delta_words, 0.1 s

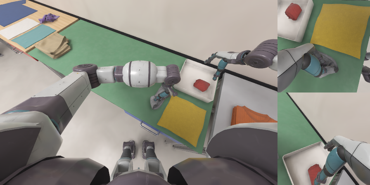R 482 489 424, 0 100 0, -1 0 100, 119, tips 21 -14 152, 30 128 154, 6 130 155. L 138 647 274, -58 78 -21, -74 -62 -25, 0, tips 21 -46 154, 31 -63 155, 6 -63 154. Base. Head 0 63. Camera 1514, 0 89 45, 100 0 0

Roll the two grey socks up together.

R right 0t500501500i500500500m500500500 L right 8 down 1 away 4 tipnear 1 ccw 2 tipleft 2t505465484i498524489m501510495 B500500500
